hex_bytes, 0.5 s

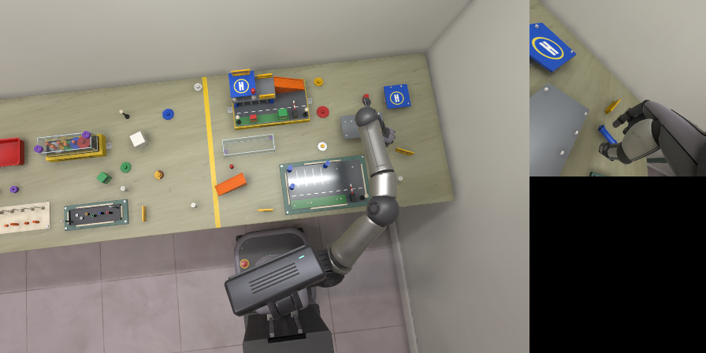R 409 1235 338, -1 100 -6, 97 0 -22, 18, tips 13 18 105, 13 61 106, 5 36 62, -8 34 56. Base. Camera 1319, 0 99 16, 100 0 0

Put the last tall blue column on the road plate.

73A9B594A80C320801C16800800800800800800800800800800800800804803800
